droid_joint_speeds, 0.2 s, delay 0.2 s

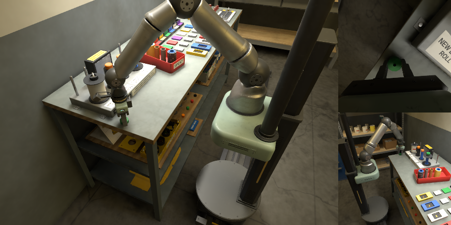R joints -21 42 12 98 -13 41 -3, 510 269 875, 0 0 -100, 67 -74 0, 36. Torso joints 536. Base. Camera 24 815 1546, 32 -67 -67, -91 -42 -1

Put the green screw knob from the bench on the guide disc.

[0.10, -0.17, 0.13, -0.04, -0.03, 0.23, -0.32, 0.76, 0.000, 0.000, 0.000, 0.00]
